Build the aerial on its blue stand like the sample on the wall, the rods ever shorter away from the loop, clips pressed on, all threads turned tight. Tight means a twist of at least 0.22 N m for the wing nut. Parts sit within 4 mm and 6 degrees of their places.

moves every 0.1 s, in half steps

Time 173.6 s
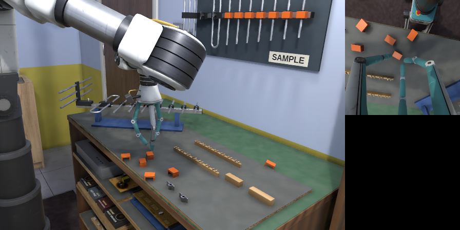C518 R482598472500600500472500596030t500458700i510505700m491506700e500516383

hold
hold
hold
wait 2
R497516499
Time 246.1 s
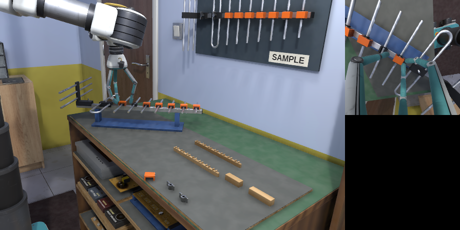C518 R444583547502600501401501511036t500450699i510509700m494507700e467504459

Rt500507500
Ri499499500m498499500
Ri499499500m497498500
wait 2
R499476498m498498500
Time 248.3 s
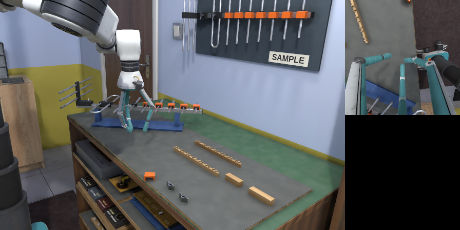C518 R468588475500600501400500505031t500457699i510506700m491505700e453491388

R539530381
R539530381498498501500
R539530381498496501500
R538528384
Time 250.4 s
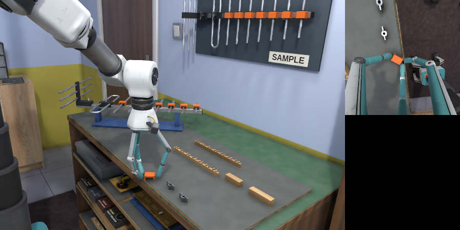C518 R481605433500600500400500503031t500457699i510506700m491505700e438482369

hold
hold
Rt500516500i493496498m507496498
hold
Rt500513500
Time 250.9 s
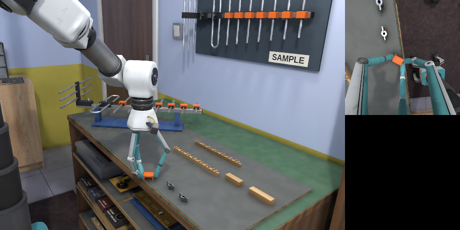C518 R481606433500600500400500503021t500466700i506505699m494505699e438482369

Rt500515499i494494498m506494498
Rt500518497i491491496m509491496
Rt500521497i488487495m512487495
Rt500523494i486483492m514483492
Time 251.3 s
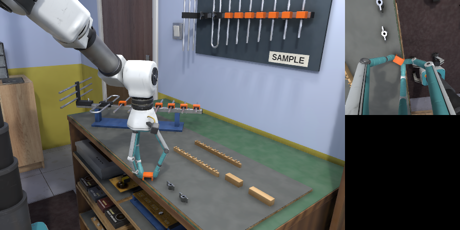C518 R481605433500600500400500503019t500468701i505506699m495506699e438482369

Rt500524494i486481491m514481491
Ri486479490m514479490
hold
hold
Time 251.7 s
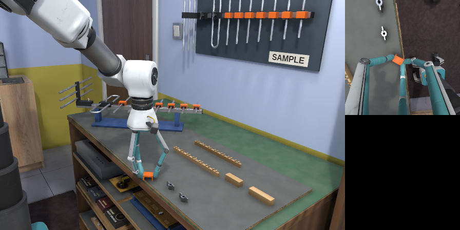C518 R481605433500600500400500503018t500467701i505504699m495504699e438482369

hold
R497476503
R496454512
R489442543
R481446576500502500500
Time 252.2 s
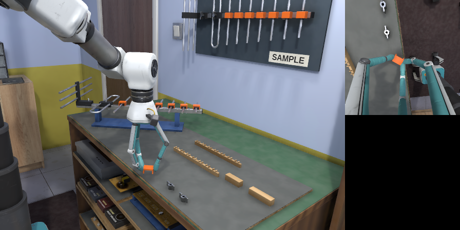C518 R481599435500600500400500503018t500467701i505503699m495503699e437481369

R475456605
R473462618500502500500
R471468623500502500500e554528554
R471468623500502500500
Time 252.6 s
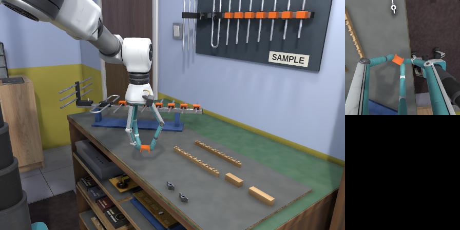C518 R477592455500600500400500505018t500467701i505503699m495503699e444486376

R473468622500502500500
R470470621498502501500
R470468621500504500500
R470468621
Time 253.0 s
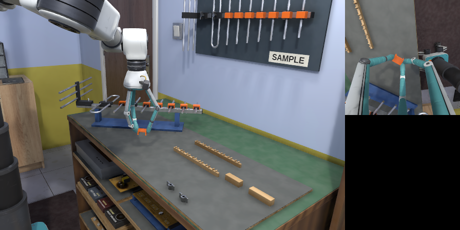C518 R473587474500600500400500506018t500466701i505503699m495503699e455491390

R470468621e549516592
R470470621500502500500e548512599
R470470621e543510603
R470472621500502500500e537508606
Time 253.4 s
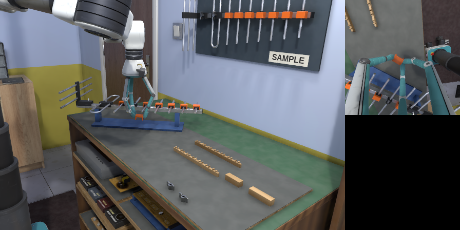C518 R468581496500600500400500508018t500467701i505503699m495503699e464494409

R471476623500502500500
R471482623500504500500
R472490625
R471496623
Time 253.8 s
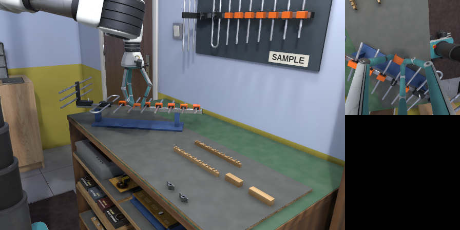C518 R463577521500600499400500510018t500467701i505503699m495503699e469497431

R470500621502502499500
R472502614
R476502593502502499500
R481500567502502499500
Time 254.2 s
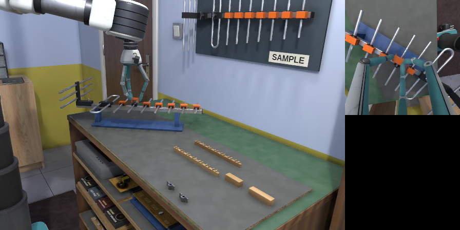C518 R459577539500600499401500511018t500467701i505503699m495503699e469499451

R489500537
hold
R497500503
hold
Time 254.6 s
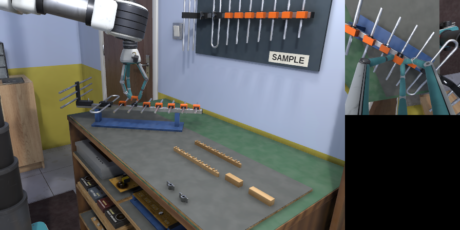C518 R457577546500600500401500511018t500467701i505503699m495503699e469500455

hold
hold
hold
R496512500499500498500
R494524500499500496500
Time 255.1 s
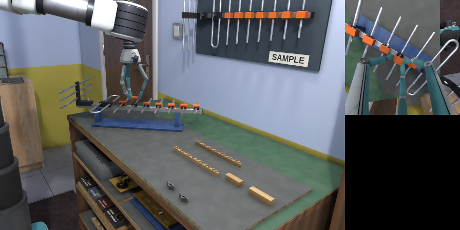C518 R457577546500600500401500511018t500466701i505503699m495503699e469500455

R494530500
R494530500
R497530499499500498500
R497528499e498506501
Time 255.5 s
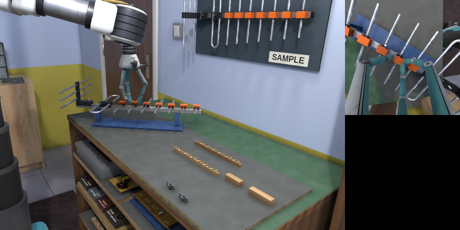C518 R457583546501600499401502511017t500466701i505503699m496503699e468502456

R498524501e500500500
R498526501e499504498
hold
Rt500513497i495498498m501497499
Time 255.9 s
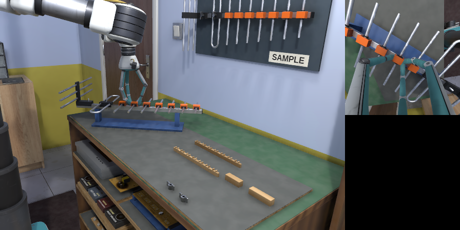C518 R457583546503600500401503511017t500466701i505503699m496503698e468502456

R501512502t500519495
R498504501t500524494
R496496501t500524494i496495498m502495499
R492492501i496495498m502494499
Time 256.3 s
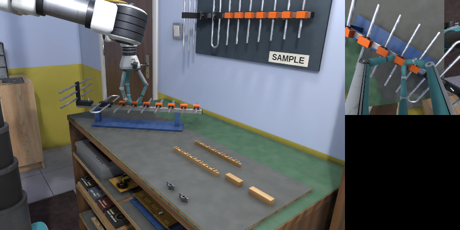C518 R458583546502600499401502512020t500470699i506508699m495508699e468502456

Rm502494499
hold
hold
Rt500483500i500499500m496502500
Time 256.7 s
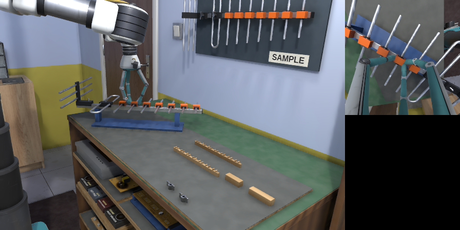C518 R458583546502600499401502512020t500470699i506508699m495508699e468502456

R491496504m495503500
Rt500482500m493504500
Rt500491500i501500500m498500500
Rt500501500i502499500m501497500
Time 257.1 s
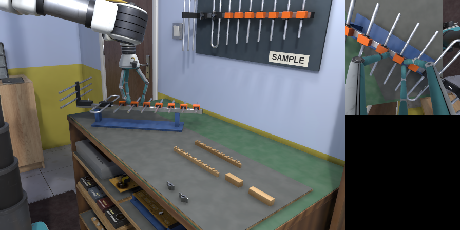C518 R457582546502600499401502511035t500452699i506507699m489510699e468501456

Rt500506500i503499500m502496500
Rt500511500
Rt500505500m500498500
Rt500499500
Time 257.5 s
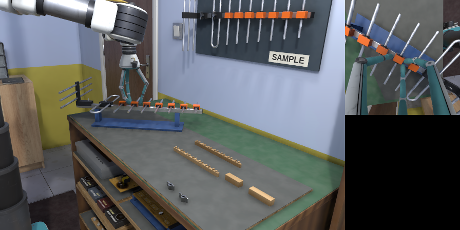C518 R457582546502600499401502511028t500461699i508506699m491507699e468501456

hold
hold
hold
R497480499t500503500i507503500m494503500
R501460491500504500500t500508500
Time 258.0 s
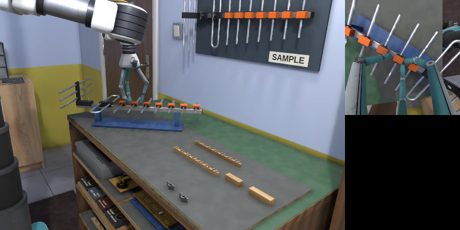C518 R457581546502600499401502511034t500459699i512508699m488508699e468501456

R511456461500520500500t500512500
R523472427500540500500t500512500
R533492399500554500500t500512500
R538506388500560500500t500512500
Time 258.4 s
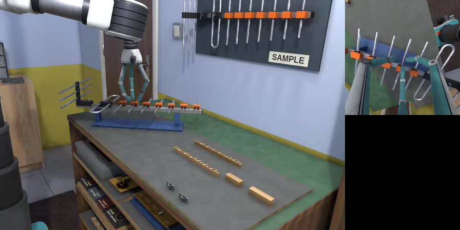C518 R461576535502600499405502531029t500473700i515509699m485509699e470499444

R539510386500562500500t500504499i494496498m506496498
R538514388500562500500t500513495i480488492m520488492
R538516388500562500500t500501500i500499500m499500500e483488386
R538520388500562500500t500511498i493496498m507496498
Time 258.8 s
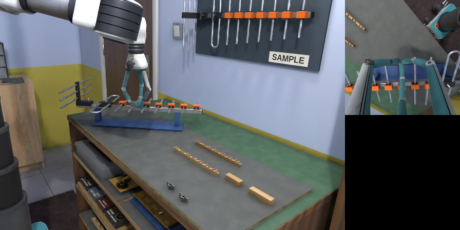C518 R469578512501600500427501568009t500484698i507503696m492504696e468498424

R538522388500562500500t500496503i510507504m490507504
R536524389500562500500
R536526389500562500500
R538526388500560500500
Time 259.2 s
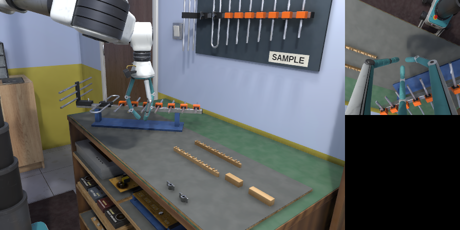C518 R476583492501600500458501591022t500482699i515508699m485509699e462496405

R538526388500560500500
R537526387500560500500
R538526388500562500500
R538526388500562500500
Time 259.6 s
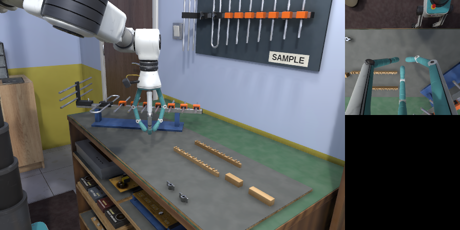C518 R484587472500600500495500600023t500482699i515509699m485509699e455493390

R536526389500562500500
R538524388499560498500
R538524388499560498500
R538526388500562500500
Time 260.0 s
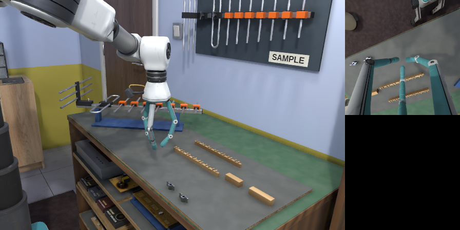C518 R491592451500600500532500595023t500482699i515509699m485509699e447488379

R538526388500562500500
R536526389500562500500
R537524391499560498500
R534524396500556500500
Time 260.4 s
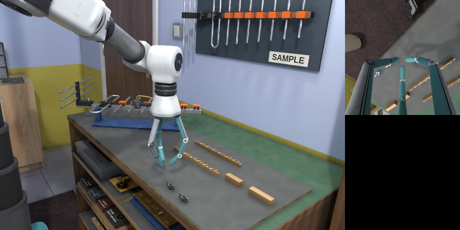C518 R497596434500600500562500578023t500482699i515509699m485509699e441483372

R529520415500546500500
R520514436500536500500
R509508464
R502502484499510498500
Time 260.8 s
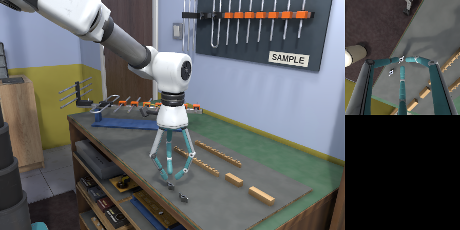C518 R502599421500600500579500561023t500482699i515509699m485509699e439481370

R499500496
hold
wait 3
R498518501
R497534499
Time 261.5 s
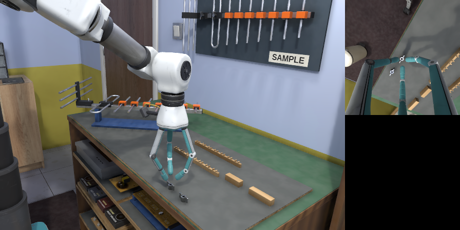C518 R502599421500600500580500560023t500482699i515509699m485509699e439481370

R497542499
R497538499
R497524499
hold
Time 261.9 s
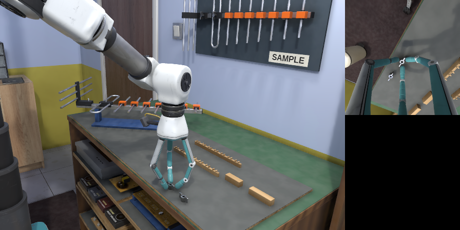C518 R502606420500600500580500560023t500482699i515509699m485509699e441484372

hold
hold
Rt500503500i498499500m502499500
R496500501t500505500i496498500m504498500
Rt500505500
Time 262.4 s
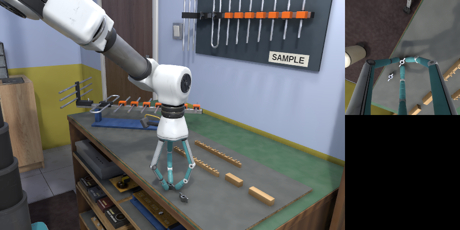C518 R502606420500600500580500560018t500485699i513508699m486508699e441484372

Rt500505500i496498500m504498500
Rt500505500i496497500m504498500
Rt500500499i496497500m504497500
Rt500502499i499499499m501499499
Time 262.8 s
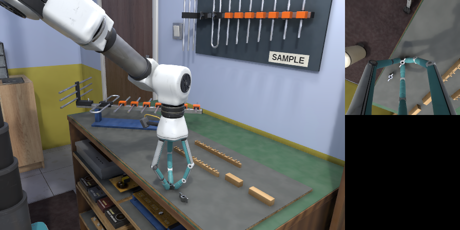C518 R502606420500600500580500560012t500487700i511507700m490506700e441484372

Rt500507498i493495497m505496498
Rt500513496i488492494m510494495
Rt500514495i485490493m514491494
Rt500511496i487490494m511493495
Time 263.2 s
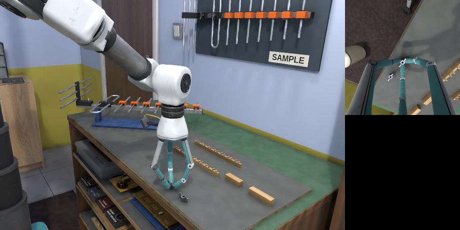C518 R502606420500600500580500560009t500489699i509507699m492505699e441484372

Rt500508497i490491496m508495497
hold
hold
R496478501
